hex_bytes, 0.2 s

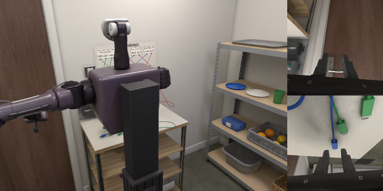R -279 734 1260, -38 84 -38, 71 0 -70, 26. L -633 582 1097, -22 65 73, -96 1 -29, 31. Base. Camera 792, -1 36 93, 100 2 0

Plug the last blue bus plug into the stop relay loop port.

7FA7F7897800800800C42800800800800800800B8C800800800
